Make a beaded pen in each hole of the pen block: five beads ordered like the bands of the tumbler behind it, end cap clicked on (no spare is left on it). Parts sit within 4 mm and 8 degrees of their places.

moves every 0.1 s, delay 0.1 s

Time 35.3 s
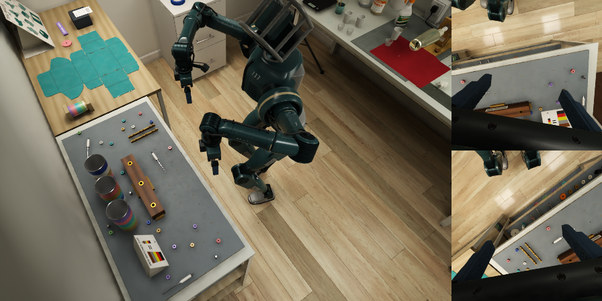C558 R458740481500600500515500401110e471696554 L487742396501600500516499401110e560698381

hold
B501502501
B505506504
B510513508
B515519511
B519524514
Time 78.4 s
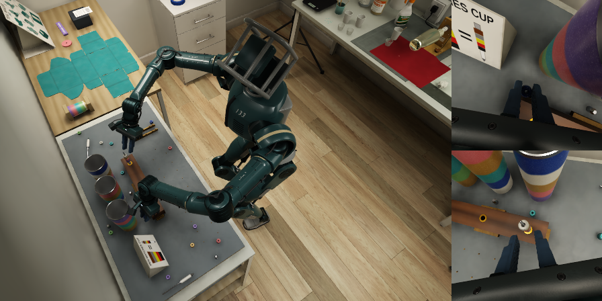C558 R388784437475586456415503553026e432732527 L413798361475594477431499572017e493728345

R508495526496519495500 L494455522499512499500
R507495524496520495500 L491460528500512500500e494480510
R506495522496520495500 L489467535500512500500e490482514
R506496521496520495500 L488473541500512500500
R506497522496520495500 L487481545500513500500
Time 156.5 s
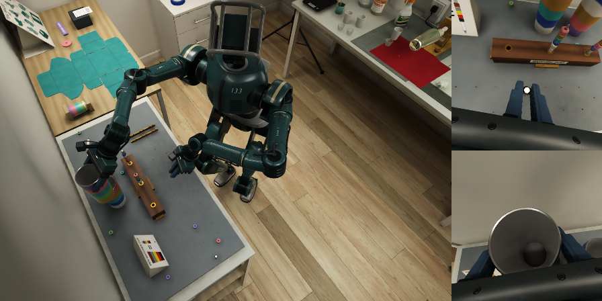C558 R382732368444571457439499579084e411708466 L442781400443579478462499592013e541727384

B500492530
B500495521
B500497511
hold
hold
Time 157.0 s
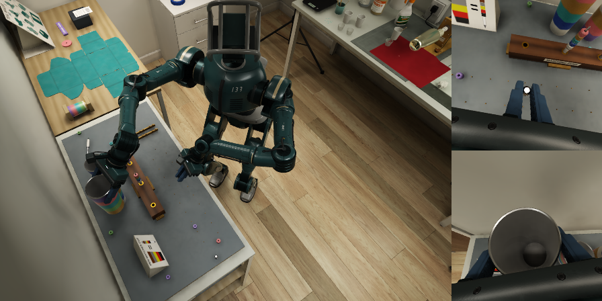C558 R391732358447571452432499574084e412708457 L449781396445579473454499589013e550727389

hold
hold
R500506500
R500516500
R500530500
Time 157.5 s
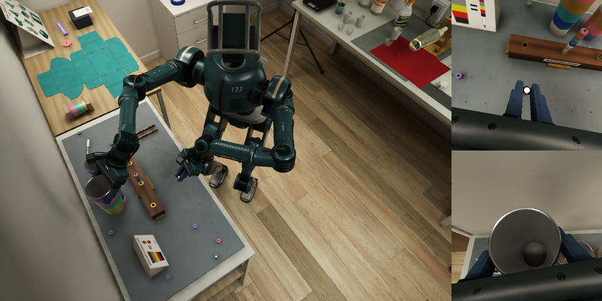C558 R391735359447570452433500574084e411710458 L448781396445579473454499589013e550727389

R501540501
R501546501
R500547500
R500548500
R500547501
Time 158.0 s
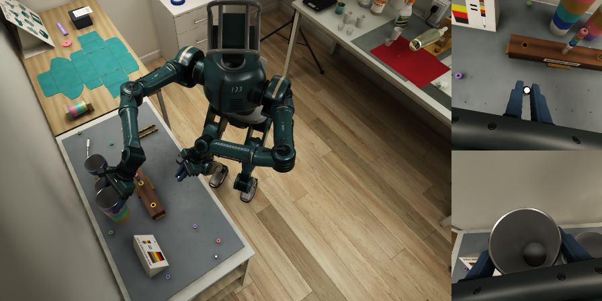C558 R391758359447570452433500574084e406718458 L448781396445579473454499589013e550727389

R501545501500499500500
R501540500
R500529500
R501516500
R501506501
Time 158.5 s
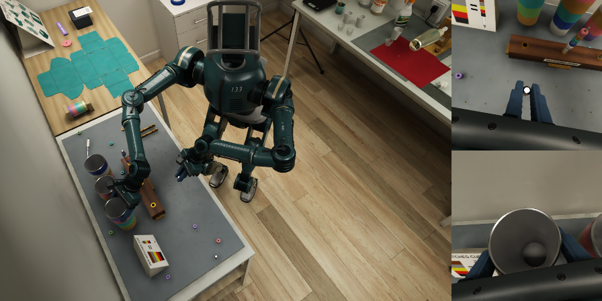C558 R391779359448571452432500573084e405729458 L448781396445579473454499589013e550727389

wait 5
R500498500
hold
hold
hold
R500503500
R500507500
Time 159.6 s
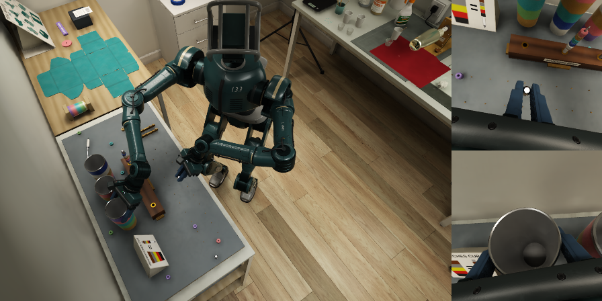C558 R391780359448571452432500573084e404730458 L448781396445579473454499589013e550727389

R500507500499501501500
R500505500499501500523
R501503500500500500500
hold
hold
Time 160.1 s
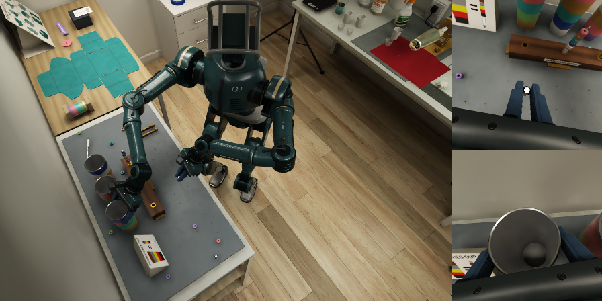C558 R391783359447570452433500574097e405731457 L448780396445579473454499589013e550726389

hold
hold
R500498501
R500488501
R500476500
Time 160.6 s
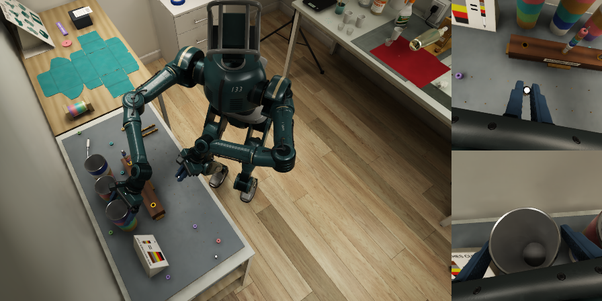C558 R391781359447570452432500574107e405730458 L448781396445579473454499589013e550727389

R500464500
R500460500
R500473500
hold
hold
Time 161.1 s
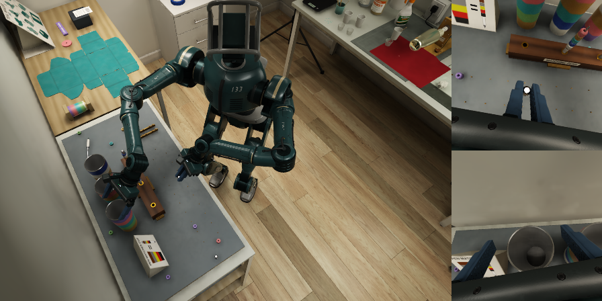C558 R391766359447570452432500574107e405724458 L448781396445579473454499589013e550727389

hold
hold
hold
R500501500
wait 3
R494499508502499499460 L494494502
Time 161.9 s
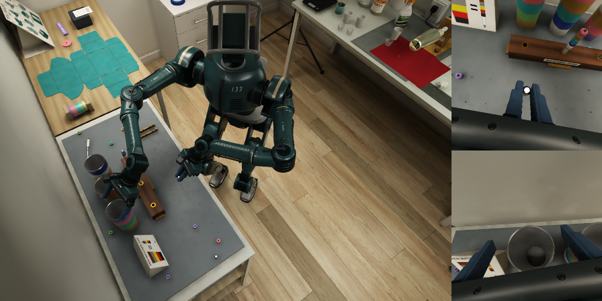C558 R391767359447570452432500574107e405724458 L448781396445579473454499589013e550727389

R487498518504497499460e484492516 L485487504500501500500
R477496532506494498460 L469486508500503500500
R470495542509492497460 L454488510499505501500
R467497548512491496460 L446493512499506502500
R467498549513490496460 L445496512499507502500e453501515
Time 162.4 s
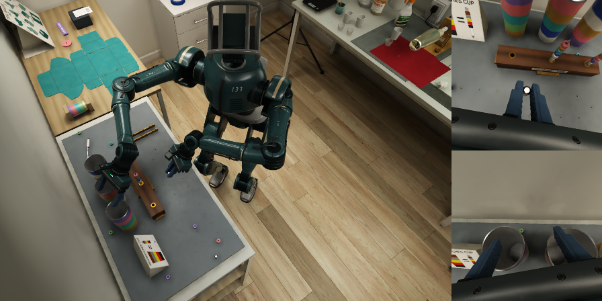C558 R382765372453576455427495568080e394721470 L435775399444579475458499591013e538725391

R467499550514489496460 L446499510499507502500
R467500551515488495464 L450501508499506502500
R467502551516487495500 L463503504499504502500
R467503550517487495500 L477503500
R468504550517487495500 L489502499
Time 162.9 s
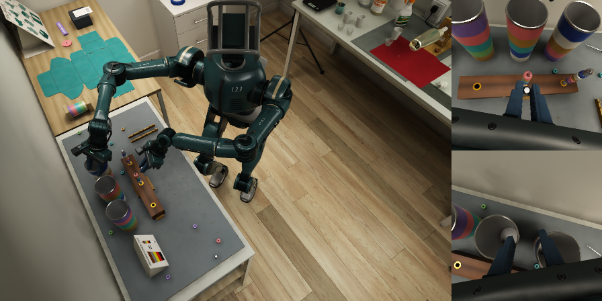C558 R364765400469590468413486547035e382721492 L408775404440577480468500595013e515727400

R468507550517486495500
R468510551517486495500e495501516 L500500500500501500500
R468513550517487495500e497501513
R468517549517487495500
R469521548516487495500
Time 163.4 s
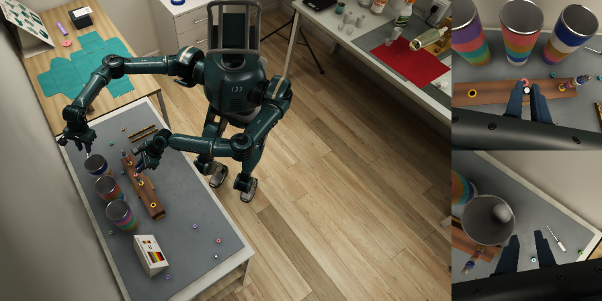C558 R345770431485599495402486516026e378723504 L406775404439577480469500595013e513729402

R470527546516487496500
R472532543515487496500
R475538539514488496500
R478543534513489497500
R483548526512490497500
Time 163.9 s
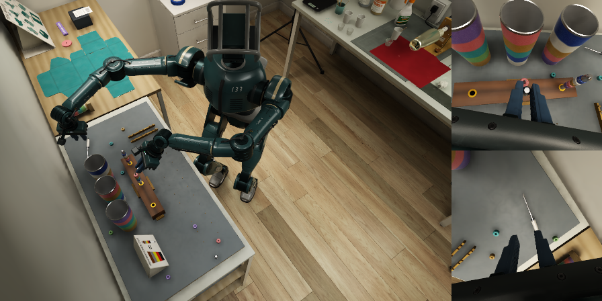C558 R329788455492598521401494489026e377730504 L406775404439577480469500595013e513728402

R489547517510492497500
R494536509507495499500
R498523503504497500500
R500510501
R500503499
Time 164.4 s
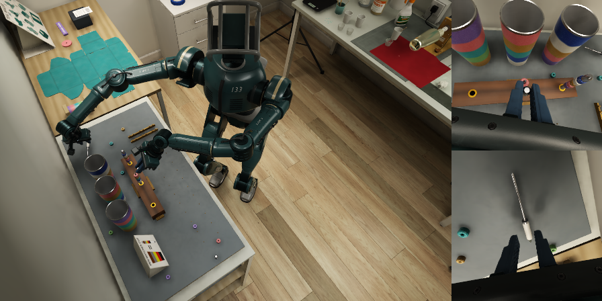C558 R325807462493594533402500478026e379738497 L406775404439577480469500595013e513728402

R499500500500500500500
hold
hold
hold
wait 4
L494501497
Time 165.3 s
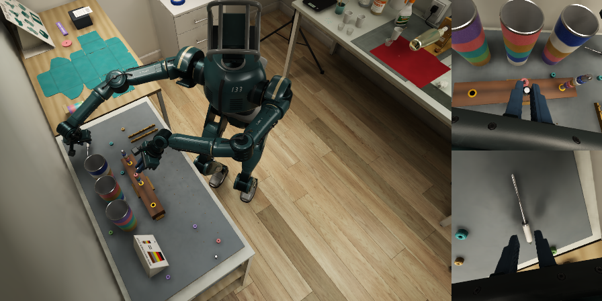C558 R325807462492594534402500478026e379738497 L406775404439577480469500595013e513728402

L488502494
L488502495
L491502496
L495504498
L499506499
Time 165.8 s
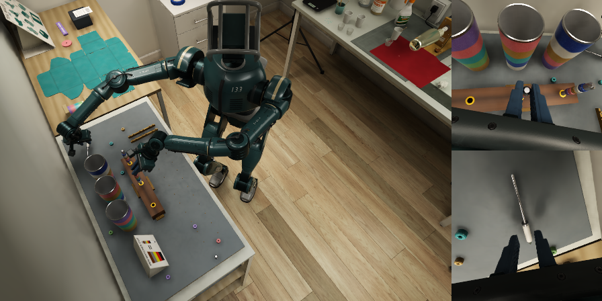C558 R325807462492594534402500478026e379738497 L401776402439577480469500595013e509730405

L501508501
L501508502
L501508501
L500509500
L501511500
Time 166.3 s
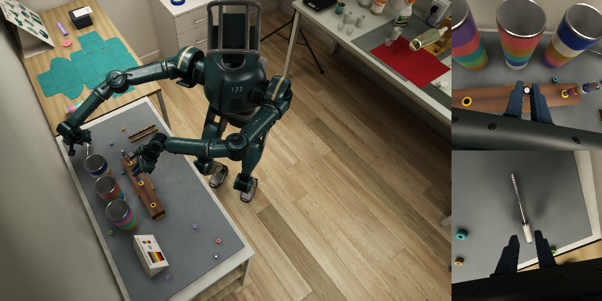C558 R325807462492594534402500478026e379738497 L401780402438576480469500595013e509732404

L501514500
L501515500
L501517499
L501517499
hold
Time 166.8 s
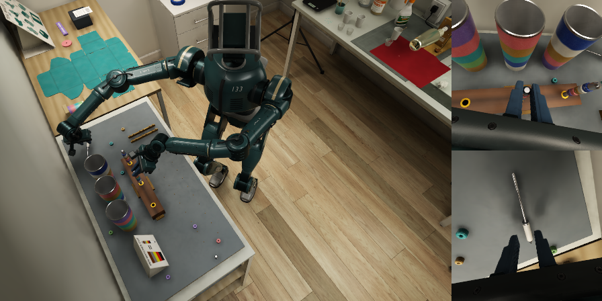C558 R325807462492594533402500478026e379738496 L401780403437575480470500595013e510733404

hold
L500508500501499498500
L500501500
L499498500500500500500
R500500500 L499496500
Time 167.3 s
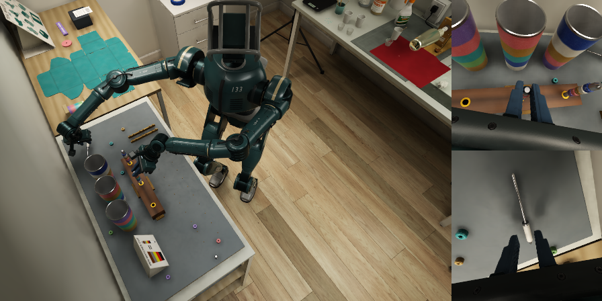C558 R325808462492594534403500478026e379738497 L401780402438575480469500595013e509732404

L500495500
hold
hold
hold
L502502500500500501509
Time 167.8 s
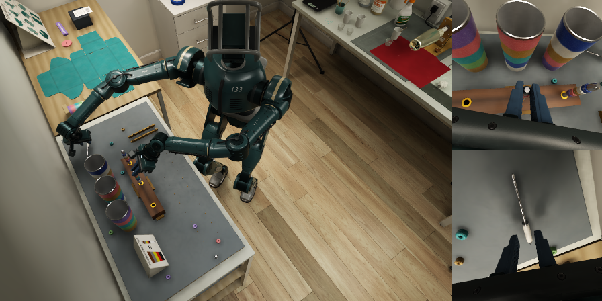C558 R325807462492594534402500478026e379738497 L401779402437575479469500595013e510732404

L505503500
L504503499
L501502499500500500509
L497502501
L495501502
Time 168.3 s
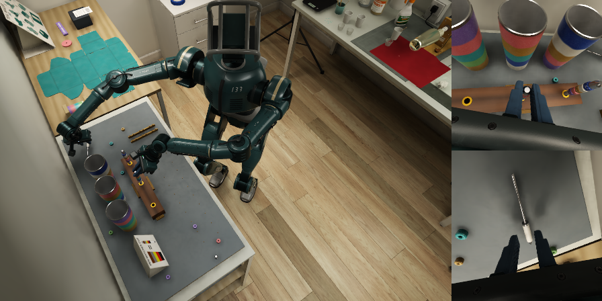C558 R325807462492594534402500478026e379738497 L402780402436574479469500595014e511732403

L496500501
hold
hold
hold
L500500500500500500512
hold
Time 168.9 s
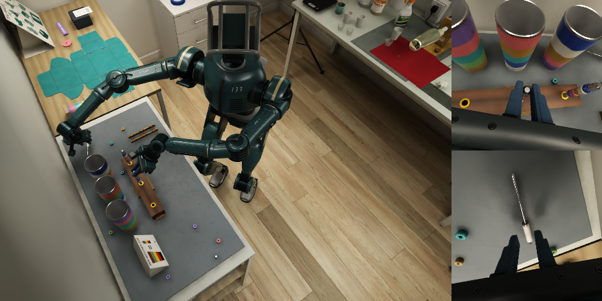C558 R325808462492594534402500478026e379738497 L400780403436574479469500595014e510733404

hold
hold
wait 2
R500506500500501500500
R499512500
R499515500500502500500
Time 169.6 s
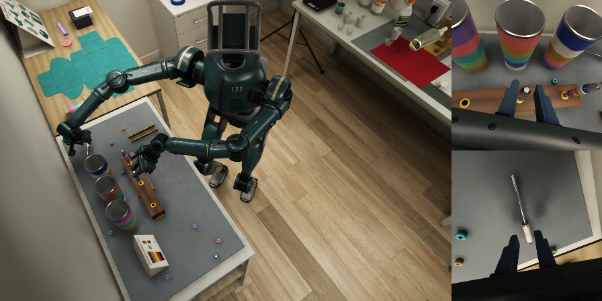C558 R325809462493594534402500479026e379740495 L400780403436574479469500595026e510733404

R500514500
R500510500499501500500
R500505500
hold
hold
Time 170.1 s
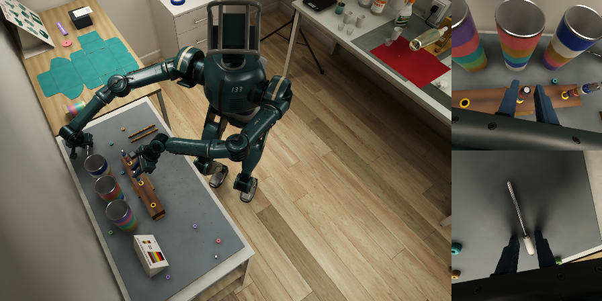C558 R325815462494594533402500481026e380742494 L400780403436574479469500595026e510733404

R500500500500500500474
hold
hold
hold
hold
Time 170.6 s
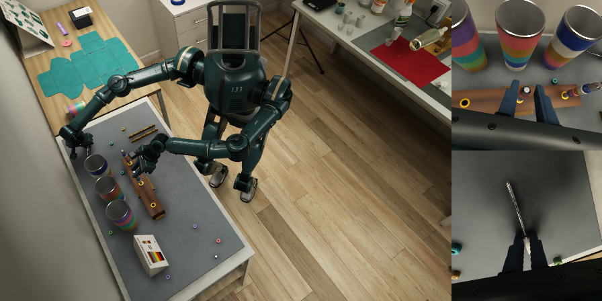C558 R325815462494594533402500481011e380742494 L400780403436574479469500595026e510733404

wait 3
R500490500 L504498501
R500478500 L510494501
R501462499498502502500 L519491498
R503450496495505504500 L527491494500499499500
R507445492491507505500e495470528 L533493487501497499500
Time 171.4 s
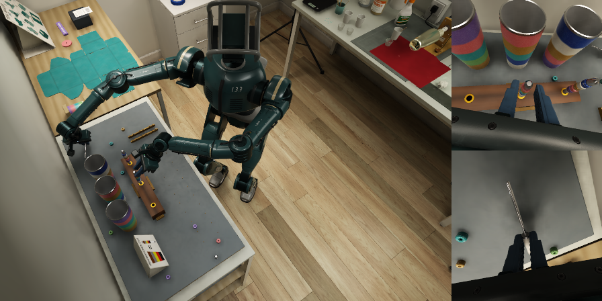C558 R325802461492595531402497483011e378734501 L407778402437574479469500595026e517730399

R513445487489509506500 L534497481501496499500
R522451481488510507500 L534501478501495498500e530495487
R528458474486510507500 L533503477501495498500e529496489
R534467469486511508500 L532504475501495498500e527497491
R539474465485512508500 L531506475502495498500
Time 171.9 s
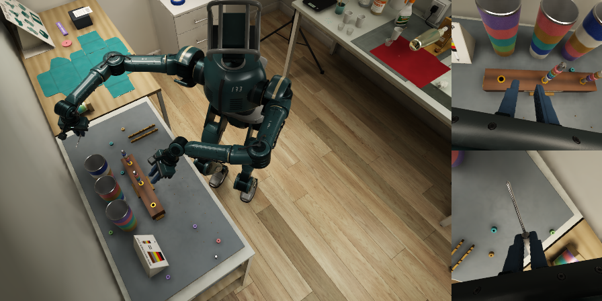C558 R334777453484598513401484500011e377725512 L423777392440576476462499592026e530728393

R540481463484512509500 L531508475502494498500
R541485463484513509500 L531509475501494497500
R542490462483513509500 L531509474501494497500
R542492461483513509500e502493487 L531510474502494498500
R542494462483513510500e504490478 L531511475502493498500
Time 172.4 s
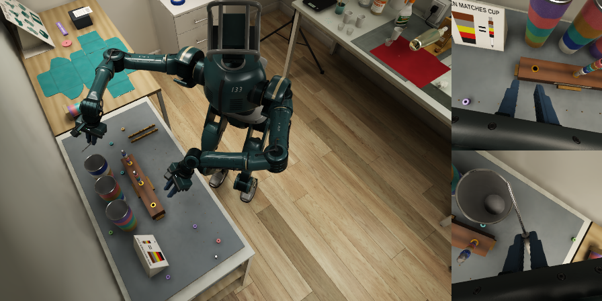C558 R359766430464593487410470533011e378721510 L443781377447580471451499587026e548729389

R543495463483513510500 L530510475501493498500
R542497463482513509500 L530511475501494497500
R542498463482514509500 L531512475501494497500
R542500464483514510500 L531512476501494498500
R542501464483513510500 L530512476501494498500e518500501
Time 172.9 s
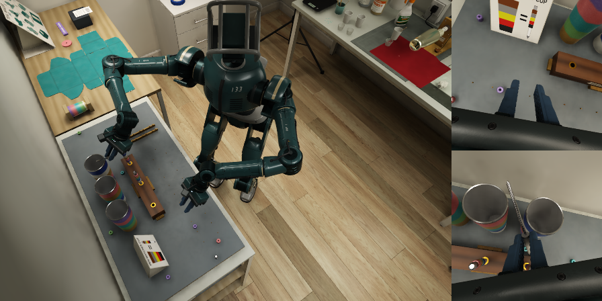C558 R380764411445578472426470561011e381719495 L458787364453582467441499581026e558731389

R543503464483512510500 L529513475502494498500
R543506464484512509500e534505445 L529513475502494498500
R543509465484512509500e541509445 L530515476501494498500
R542513466485512509500e547509449 L530515477501494498500
R540522469486510508500e553507454 L529516477501495498500
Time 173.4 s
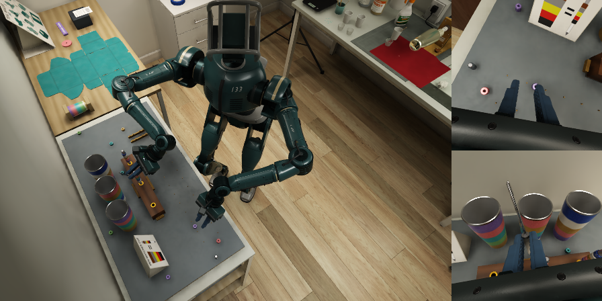C558 R403767391424556466449481584011e398721465 L475794351460585465432499574026e568733389

R536529472486509507500e555512460 L527518477501496498500
R526537480487508506500e547525469 L523518480500496499500
R516541488490507506500 L518517485500497499500
R507534495493505504500 L511515492500498499500
R502522498496503502500 L505510496
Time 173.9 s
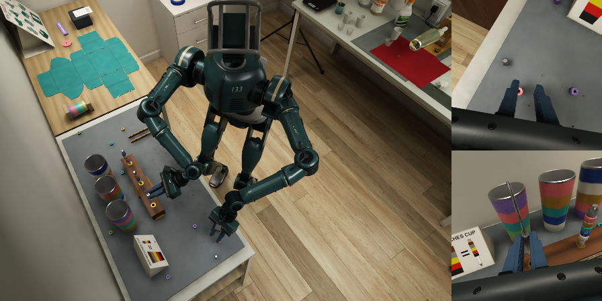C558 R420784378412537470467496594011e424732446 L488804339466586463427500568026e573737390

R500511500 L502505499500499500500
hold
hold
hold
R498500500499500500500
R496502500
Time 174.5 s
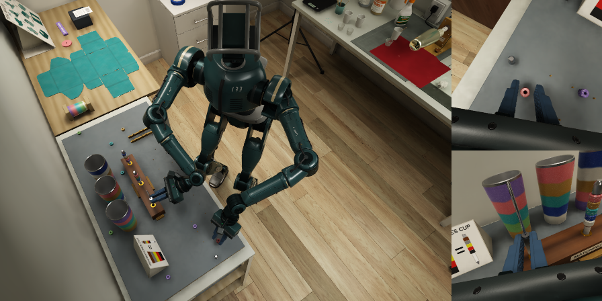C558 R420790378411534471469499595011e427737445 L490807338466586463426500567026e573738391

R496503500
R497504500499500500500
R498508500
R499512500
R500515500
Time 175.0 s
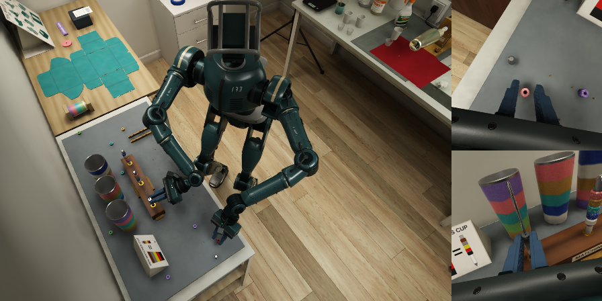C558 R418793378410534471469501595011e427739445 L490807338466586463426500567026e573738391

R501517500
R500516500
R500513500
R500508500
R500504500500500500515
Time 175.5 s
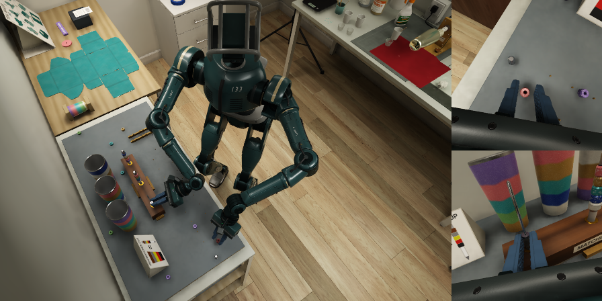C558 R419801378410533471469501595011e428744445 L490807338466586463426500567026e573738391

hold
hold
hold
hold
hold
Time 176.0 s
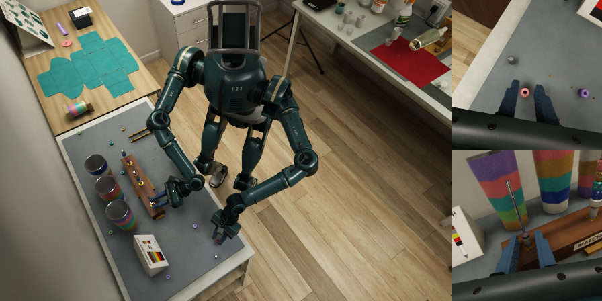C558 R419802378410533471469501595026e429745445 L490807338466586463426500567026e573738391

hold
R507496504
R513491511
R512487524500502499500
R505486537499505498500e485477504
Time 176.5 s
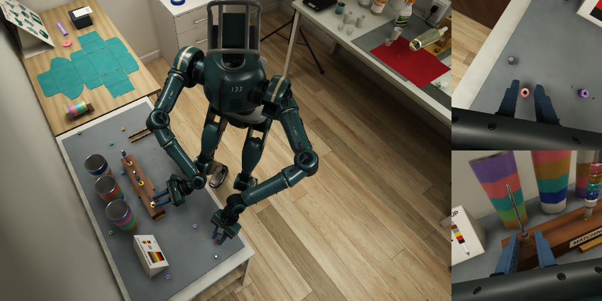C558 R422799381410534471469501595026e427742445 L490807338466586463426500567026e573738391

R493489548498509495500e475477509
R481492554498513493500e468479514 Le500501500
R473496555498515491500e465481519
R470499554497517491500e463488523
R469500553497519490500e463486527
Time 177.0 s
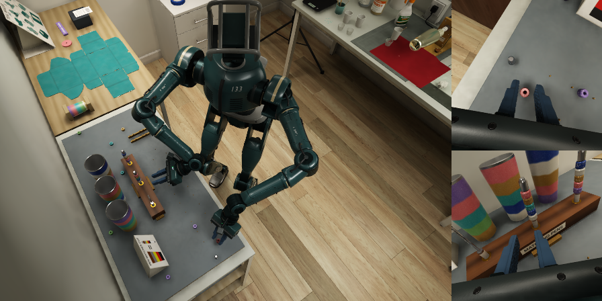C558 R415794409411544487490507599026e409731454 L490807338466586463426500567026e573739391

R468500552497519489500e462486532
R467502551496520489500e460492538
R467503550496521489500e462497542
R467504549497521489500
R468503549497520489500
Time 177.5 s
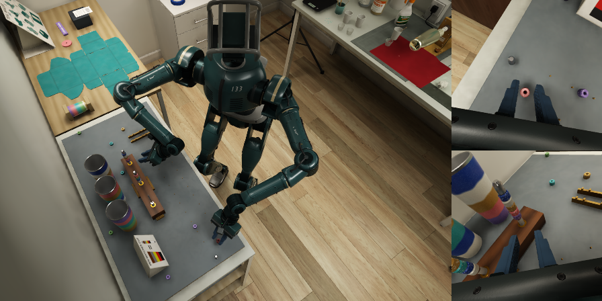C558 R398795437422561515528512595026e389727476 L490807338466586463426500567026e573738391

R468503548496520488500
R469503547496520489500
R469504547497519489500
R468504548497518489500
R468506547497517490500
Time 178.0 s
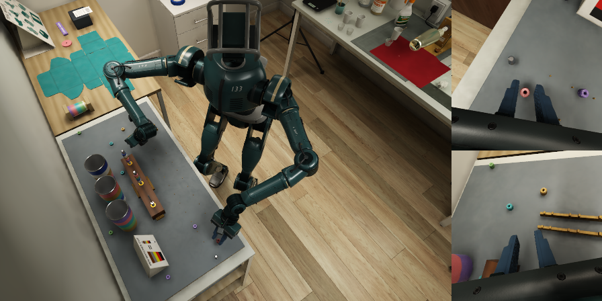C558 R380797463447578535563509577026e377729510 L490807338466586463426500567026e573738391

R468508546497516491500
R470511543498515492500
R474515538498512494500
R483517525499508496500
R492515512500505498500
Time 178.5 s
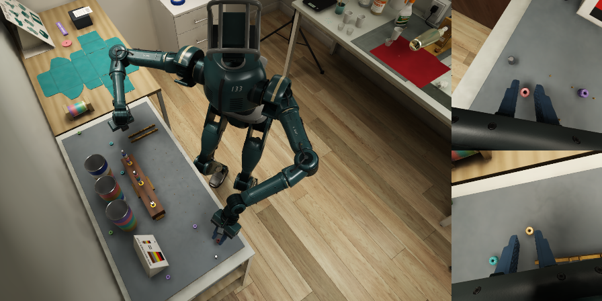C558 R365803487470586542582501557026e378733535 L490807338466586463426500567026e573738391

R497509504500502499500
hold
hold
hold
hold
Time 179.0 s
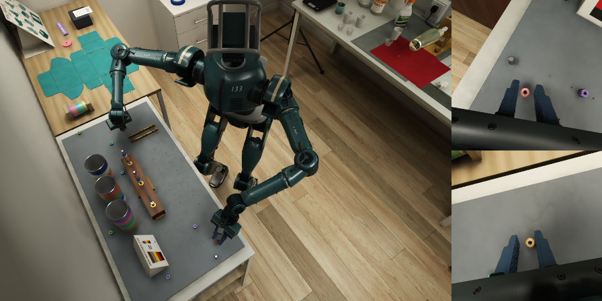C558 R363806488473586542584500555026e378734536 L490807338466586463426500567026e573738391

hold
R501506499
R502513499
R502517499499500500500
R501516499
R500510500
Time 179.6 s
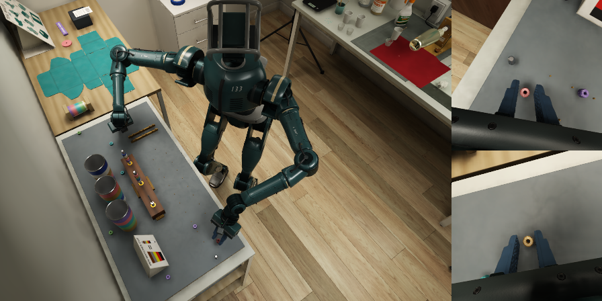C558 R364813488473587542584500555026e378735533 L490807338466586463426500567026e573738391

R500505500
hold
hold
R500500500500500500474
hold
hold
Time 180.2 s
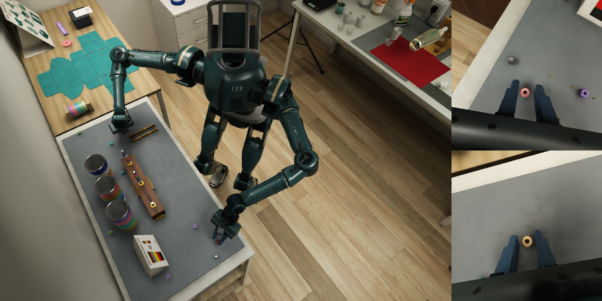C558 R364814488473587542584500555022e378735533 L490807338466586463426500567026e573738391

hold
hold
hold
R504491495
R510482488500498500500
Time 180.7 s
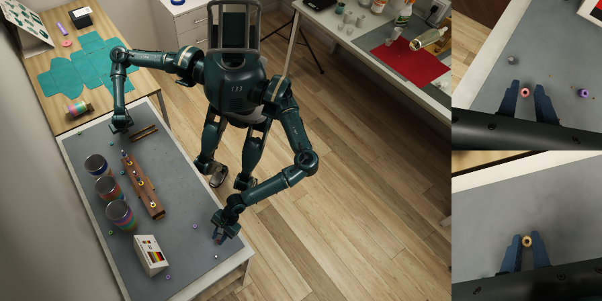C558 R364814488473587542584500554017e378735533 L490807338466586463426500567026e573738391

R521475476500492500500
R530471465500486500500e497489473
R534471458501482500500e497486463
R535474456501480500500e499486458
R535476455500478500500e502487457
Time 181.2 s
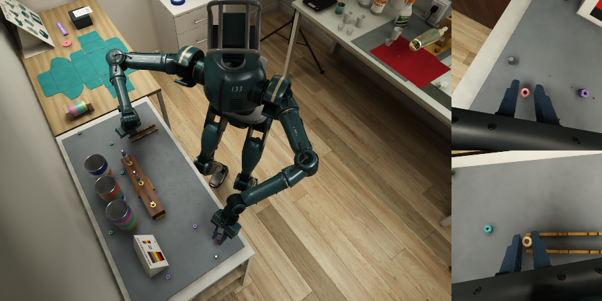C558 R378799470464587534569500573017e376730522 L490807338466587463426500567026e573739391

R535478454500477500500e505486455
R535480453500477500500e509486453
R534481452500476500500e512486455
R533482451500475499500e514487459
R532482450500474499500e516488462
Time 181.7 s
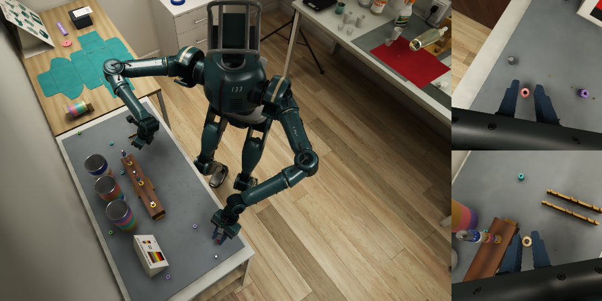C558 R397787444452586515530500595017e380723496 L490807338466586463426500567026e573739391

R532483449500475500500e519489462
R531485448499475500500e521490464
R529486447499475500500e522490468
R528487445500476500500
R526489442500478500500
